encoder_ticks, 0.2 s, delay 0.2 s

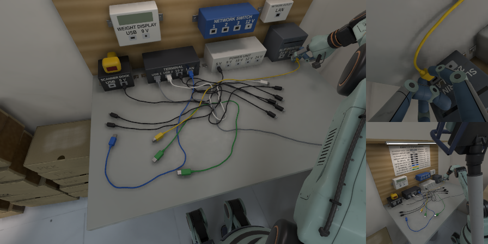R joints 48 49 47 42 63 -83, 569 -461 885, 53 11 -84, 78 34 53, 21, tips 0 29 102, 13 3 146, -13 -3 143. Torso joints 133. Base. Head -15 56. Camera 55 192 1371, 54 -14 -83, -26 -97 0
2596,2611,2587,2520,2760,1098,21,0,29,102,13,3,146,-13,-3,143,133,0,0,2048,1879,2684

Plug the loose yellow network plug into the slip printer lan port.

2593,2615,2580,2515,2761,1097,6,0,28,102,-5,-1,136,6,-4,134,133,0,0,2048,1879,2684
